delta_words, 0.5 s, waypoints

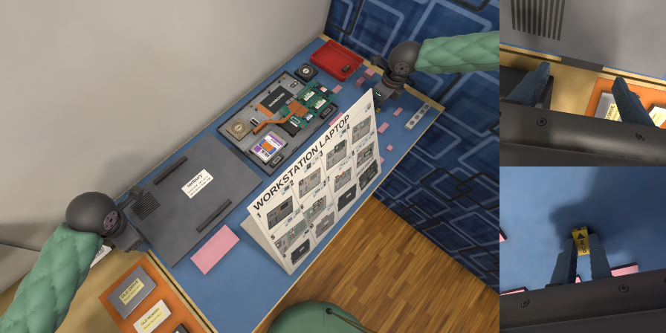R 412 774 585, 0 100 0, 75 0 66, 17. L -319 726 145, 0 100 0, 71 0 -70, 80. Base. Camera 793, -2 90 43, 100 2 0

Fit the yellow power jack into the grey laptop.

R left 21 up 53 away 8 cw 4 close 17 L right 0
